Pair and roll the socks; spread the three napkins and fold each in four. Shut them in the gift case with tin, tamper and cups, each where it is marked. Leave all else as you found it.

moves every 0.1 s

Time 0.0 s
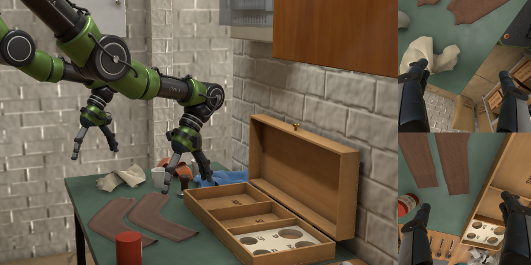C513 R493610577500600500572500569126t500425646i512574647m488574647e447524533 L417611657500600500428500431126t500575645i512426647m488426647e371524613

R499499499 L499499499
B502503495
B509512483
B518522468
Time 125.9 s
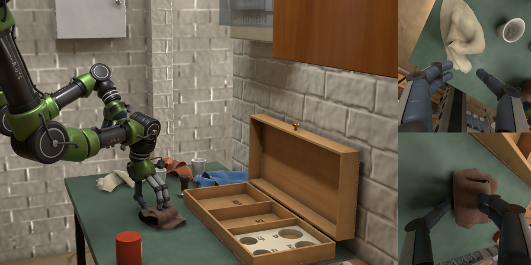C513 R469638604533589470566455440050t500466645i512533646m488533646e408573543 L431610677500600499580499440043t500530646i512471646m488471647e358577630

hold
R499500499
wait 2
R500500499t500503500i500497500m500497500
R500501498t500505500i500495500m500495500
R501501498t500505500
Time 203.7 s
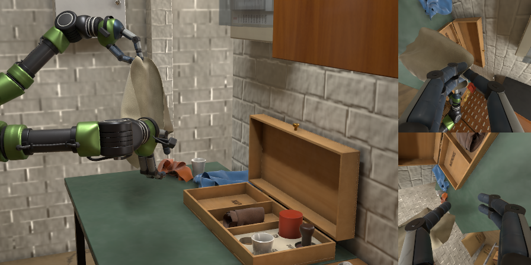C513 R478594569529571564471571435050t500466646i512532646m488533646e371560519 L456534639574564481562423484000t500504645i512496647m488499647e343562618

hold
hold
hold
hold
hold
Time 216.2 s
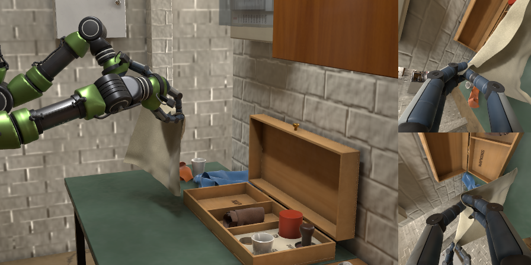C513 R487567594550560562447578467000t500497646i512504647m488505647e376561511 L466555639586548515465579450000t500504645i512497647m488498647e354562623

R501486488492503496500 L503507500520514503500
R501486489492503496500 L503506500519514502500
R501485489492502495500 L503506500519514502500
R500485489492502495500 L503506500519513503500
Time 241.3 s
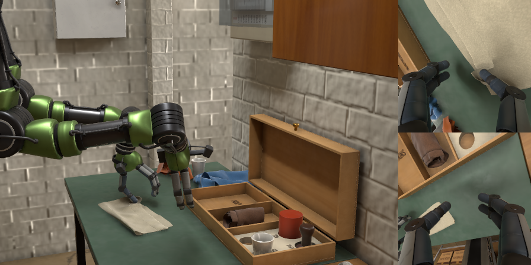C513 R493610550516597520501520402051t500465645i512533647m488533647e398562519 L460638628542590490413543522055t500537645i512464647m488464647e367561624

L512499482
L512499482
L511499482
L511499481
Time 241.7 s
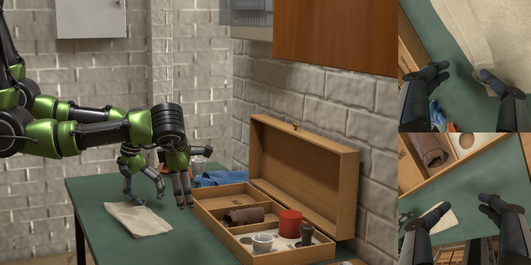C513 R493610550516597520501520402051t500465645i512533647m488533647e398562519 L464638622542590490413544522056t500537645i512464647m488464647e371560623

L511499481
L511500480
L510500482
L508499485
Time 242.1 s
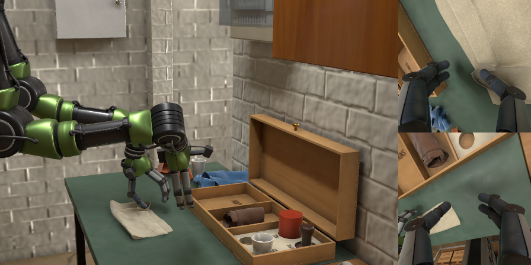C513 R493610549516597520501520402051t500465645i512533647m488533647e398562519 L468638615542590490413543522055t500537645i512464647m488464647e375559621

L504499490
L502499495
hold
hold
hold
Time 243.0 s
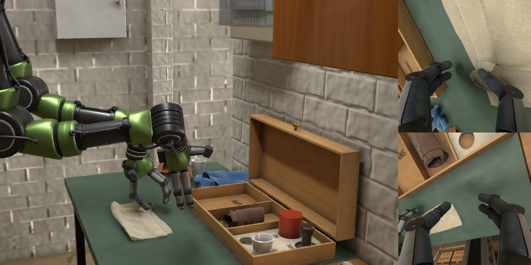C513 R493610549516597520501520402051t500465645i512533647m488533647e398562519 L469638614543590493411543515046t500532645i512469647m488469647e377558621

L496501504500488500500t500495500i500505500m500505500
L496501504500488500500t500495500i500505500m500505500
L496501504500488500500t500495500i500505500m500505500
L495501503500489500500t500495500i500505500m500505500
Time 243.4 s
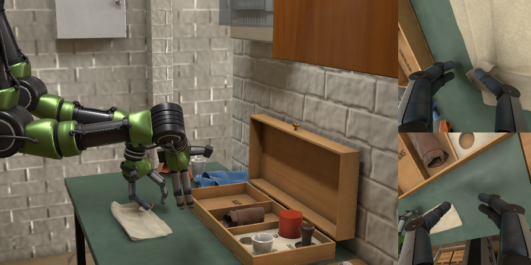C513 R493610549516597520501520402051t500465645i512533647m488533647e398562519 L468638616543590499410543502034t500526645i512474647m488475647e376558621

L495502502500491500500t500495500i500505500m500505500
L495502501500494499500t500495500i500505500m500505500
L495502501500496499500t500495500i500505500m500505500
L494502500t500495500i500505500m500505500
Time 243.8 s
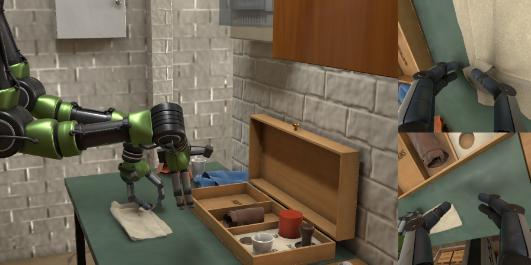C513 R493610549516597520501520402051t500465645i512533647m488533647e398562519 L466639616544590502410544496023t500520645i512480647m488480647e375559621

L494502500t500495500i500505500m500505500
L494501500t500495500i500506500m500505500
L495501500t500495500i500506500m500505500
L495501500t500495500i500506500m500505500
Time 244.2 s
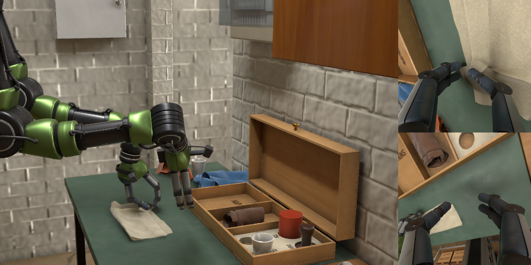C513 R493610549516597520501520402051t500465645i512533647m488533647e398562519 L465640616544590503410544495011t500514645i512487647m488486647e373559621

Lt500495500i500506500m500505500
Lt500495500i500506500m500505500
Lt500495500i500506500m500505500
Lt500495500i500506500m500505500
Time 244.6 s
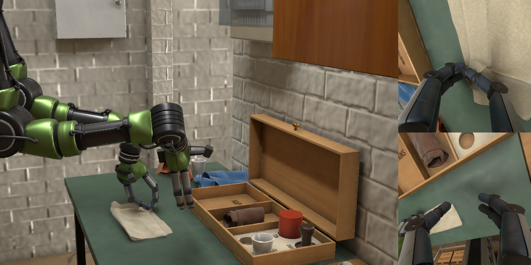C513 R493610549516597520501520402051t500465645i512533647m488533647e398562519 L464640616544590503410544495000t500509645i512493647m488491647e372559621

Lt500495500i500506500m500505500
Lt500495500i500506500m500506500
Lt500495500m500506500
Lt500495498i500505498m500504498
Lt500485492i500513493m500511494
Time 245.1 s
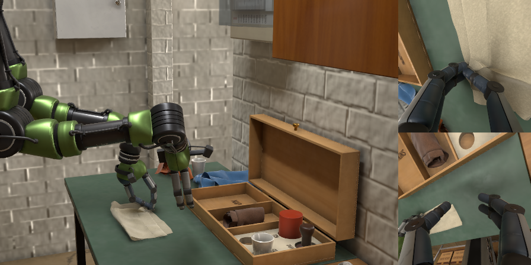C513 R493610549516597520501520402051t500465645i512533647m488533647e398562519 L464640616544590503410544495000t500505646i512497648m488496648e372559621

Lt500477486i500520489m500518490
Lt500476485i500521488m500520490
hold
hold
L499496501t500479487m500517490
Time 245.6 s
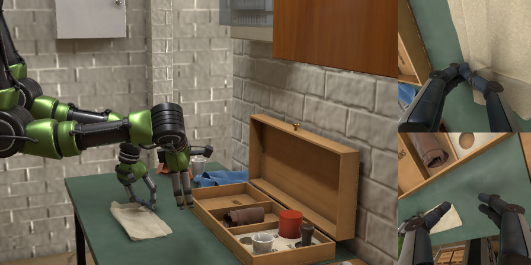C513 R493610549516597520501520402051t500465645i512533647m488533647e398562519 L464640616544590503410544495000t500501644i512500646m488499646e372559621

L499493503t500489492i500509493m500508494
L500488505t500510500i500488500m500488500
L500484506t500524502i500473501m500478501
L499482507500497501500t500523502i500475501m500473501
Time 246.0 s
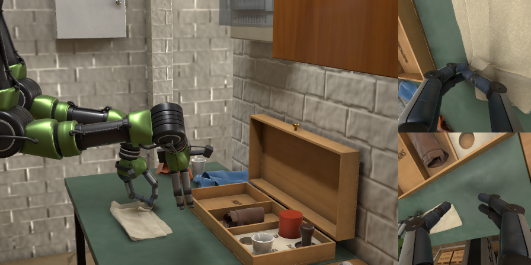C513 R493610549516597520501520402051t500465645i512533647m488533647e398562519 L464637617544590502410544495001t500509644i512491646m488491646e372560621

L497482508500494501500t500522502i500479501m500479501
L496482509500491502500t500512500
L496482509499488502500
L496482510499486502500
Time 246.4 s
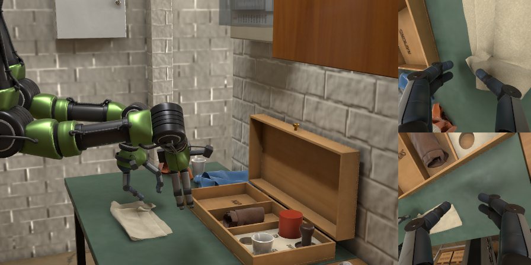C513 R493610549516597520501520402051t500465645i512533647m488533647e398562519 L464631620542591506410542487042t500530645i512471647m488471647e371560622

L496483510499484503500
L496485510499483503500
L496487509499482503500
L496491508500484503500
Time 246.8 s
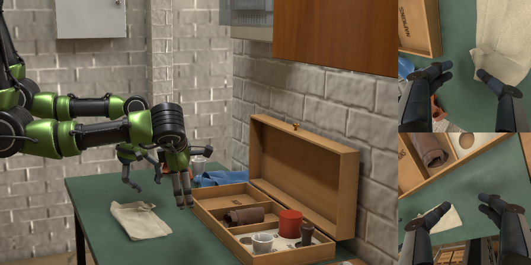C513 R493610550516597520501520402051t500465645i512533647m488533647e398562519 L462626624537592513413539469044t500531645i512470647m488470647e371560622

L497495505500488502500
L498497503500493501500
hold
hold
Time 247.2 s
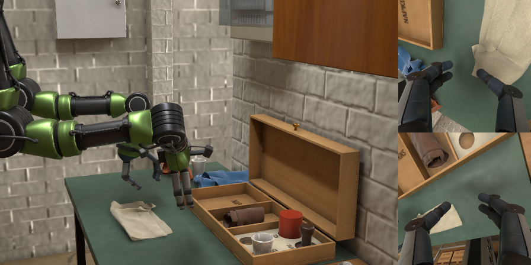C513 R493610550516597520501520402051t500465645i512533647m488533647e398562519 L462625625533593516416537460044t500531645i512470647m488470647e371560623

hold
L499499500499496500500t500496500i500505500m500504500
L500499500499491501500t500495500i500506500m500505500
L500498500498485501500m500505500
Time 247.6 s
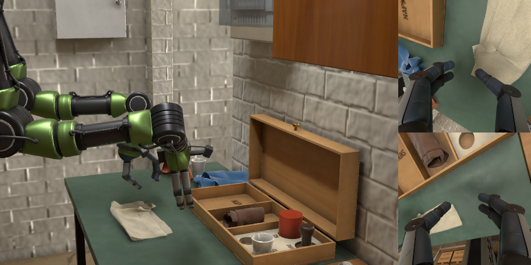C513 R493610550516597520501520402051t500465645i512533647m488533647e398562519 L462624625532593518419536454036t500527645i512474647m488473647e372560623

L501497500497481501500i500503499m500502499
L501497500497478501500t500492498i500507498m500506499
L501497500497477502500t500498500i500502500m500502500
L501497499497476502500t500495498i500504499m500504499
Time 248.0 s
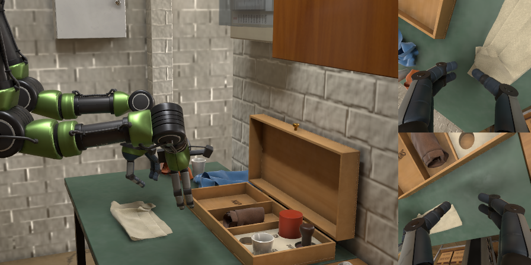C513 R493610550516597520501520402051t500465645i512533647m488533647e398562519 L462624625525594522432533434027t500523645i512479646m488477646e374559623

L501497499497476502500t500503501i500497501m500499501
L501498499497476501500
L501498500496477501500m500498501
L501498500496477501500
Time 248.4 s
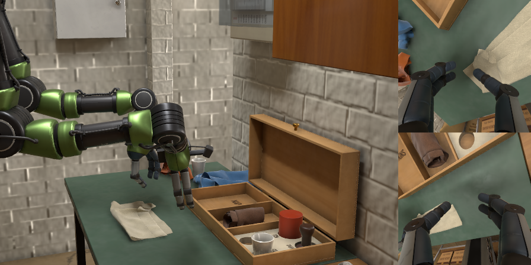C513 R493610549516597520501520402051t500465645i512533647m488533647e398562519 L463623625517596524453529417031t500525645i512477647m488477647e375559623

L501498499496476502500
L502499499497476502500
L502499499497476502500
L502499499497477501500
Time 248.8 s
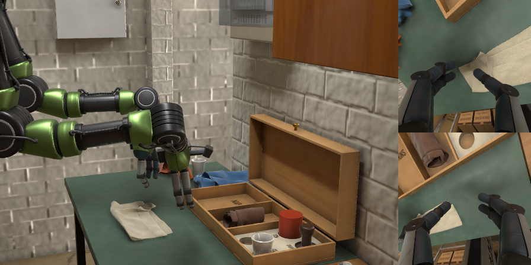C513 R493610550516597520501520402051t500465645i512533647m488533647e398562519 L464623625507597524477525406031t500525645i512476647m488476647e377558624

L502499500497477501500
L502499500497476501500
L502499499497476502500
L502500499498476501500
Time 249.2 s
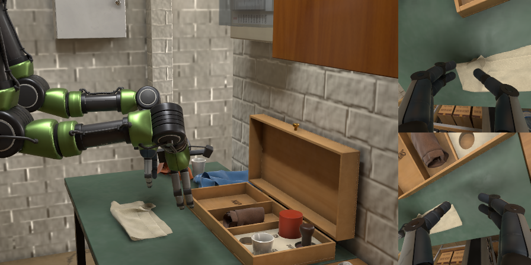C513 R493610550516597520501520402051t500465645i512533647m488533647e398562519 L465623624499598522504522403032t500525645i512476647m488476647e378558624

L503500498499477501500
L503500497501477501500
L504500497502476502500
L505501496502476502500
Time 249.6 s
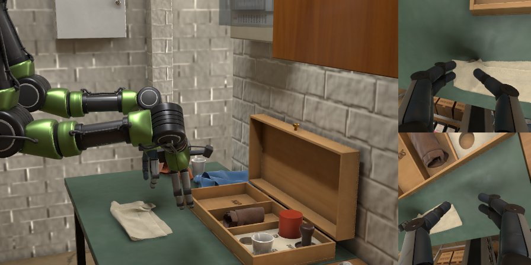C513 R493610550516597520501520402051t500465645i512533647m488533647e398562519 L466623623491597521530523408032t500525645i512476647m488476647e379558624

L506502496502476501500
L506503495502476501500
L505504495503476501500
L506505495503477501500
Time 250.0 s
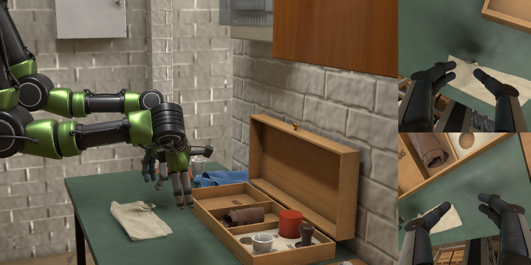C513 R493610550516597520501520402051t500465645i512533647m488533647e398562519 L468625622483596521555527421032t500525645i512476647m488476647e381557623

L506506495502477501500
L506506495502477501500
L505507495502476502500
L505508496502476502500
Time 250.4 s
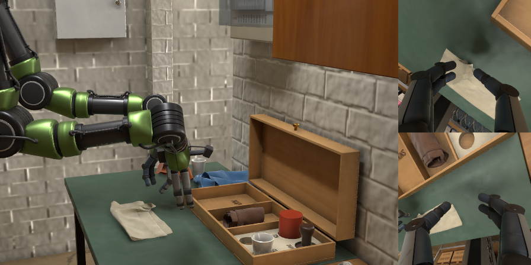C513 R493610549516597520501520402051t500465645i512533647m488533647e398562519 L470627620475595517573530439032t500525645i512476647m488476647e384556622

L504510496503476502500
L503512497503476501500
L502513498503477501500
L500517499502481501500
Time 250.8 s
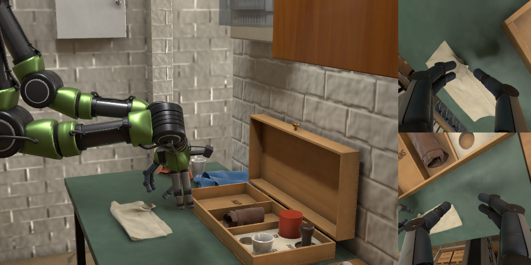C513 R493610549516597520501520402051t500465645i512533647m488533647e398562519 L471631619469594512587533463032t500525645i512476647m488476647e388554621

L498522500501485501500
L497524500501491500500
L496522501
L492516501
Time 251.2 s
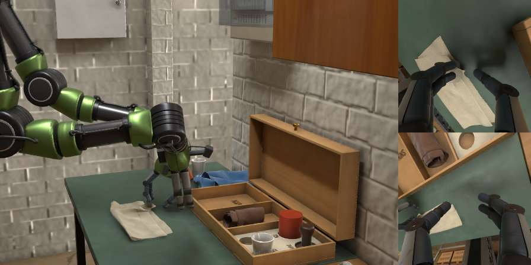C513 R493610549516597520501520402051t500465645i512533647m488533647e398562519 L470639619467594510590534472032t500525645i512476647m488476647e391553621

L489509501
L486504501
L485501502
L484501502
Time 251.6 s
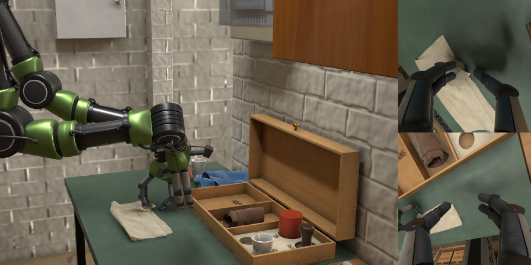C513 R493610549516597520501520402051t500465645i512533647m488533647e398562519 L467641619468594510590534472031t500525645i512476647m488476647e387555621

L484501502
L486500502
L488500502
hold
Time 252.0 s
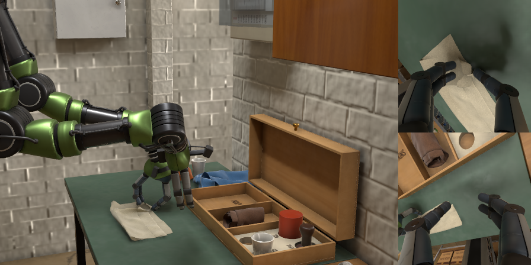C513 R493610549516597520501520402051t500465645i512533647m488533647e398562519 L463641620468594510590534472031t500525645i512476647m488476647e382557621

hold
hold
L498500500t500501501
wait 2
L498501500500500499500t500495500i500505500m500505500
L499502500499500498500
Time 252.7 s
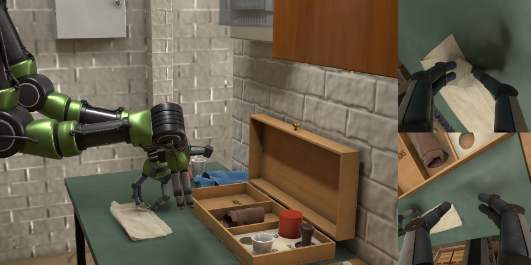C513 R493610549516597520501520402051t500465645i512533647m488533647e398562519 L462641620468594510590533472027t500523646i512478647m488478647e381557622

L499502500499500497500t500494500i500505500m500505500
L499502500499500496500t500495500i500505500m500505500
L499501500499500496500t500495500i500505500m500505500
L499501500498500496500t500495500i500505500m500505500
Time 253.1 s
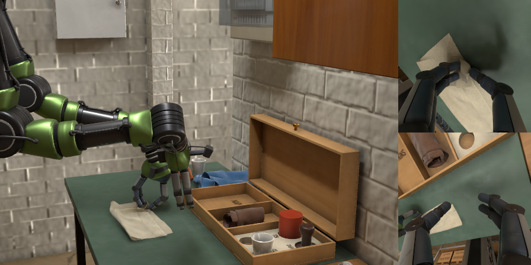C513 R493610549516597520501520402051t500465645i512533647m488533647e398562519 L462641620472596509591529472015t500516645i512484647m488484647e379558622

L500501499498500496500t500495500i500506500m500505500
L500501499499500496500t500495500i500506500m500505500
Lt500495500i500506500m500505500
L501501500499500498500t500495500i500506500m500506500
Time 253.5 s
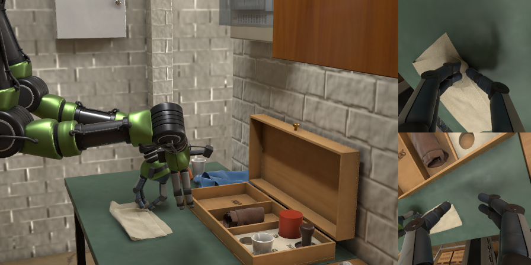C513 R493610550516597520501520402051t500465645i512533647m488533647e398562519 L463642619476597507592525471003t500510645i512490647m488489647e377558622

Lt500495500i500506500m500506500
L501500500t500495500i500506500m500506500
Lt500495500i500506499m500506499
Lt500494500i500506499m500507499
Lt500494497i500507497m500507497
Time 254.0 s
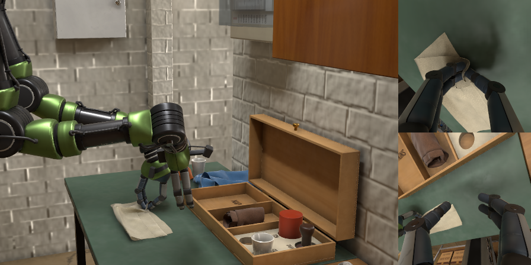C513 R493610549516597520501520402051t500465645i512533647m488533647e398562519 L463642619477597507593524471000t500506647i512494648m488492648e377558622

Lt500484491i500515493m500515493
L499501500t500476485i500522488m500522488
Lt500474484i500523488m500523488
hold
